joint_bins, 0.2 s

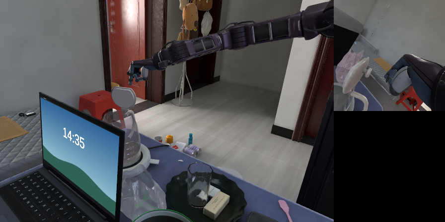R joints -22 74 17 77 17 -47 86, 393 -706 273, 29 -34 -90, 28 -86 42, 0, tips 18 37 67, 15 41 105, 5 37 63, -8 34 55, -19 32 51. Torso joints 689. Camera 963 -85 512, -72 -57 -38, -63 78 3

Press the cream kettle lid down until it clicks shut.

140 129 115 127 127 126 131 0 128 128 128 128 128 128 128 128 128 128 128 128 128 128 128 128
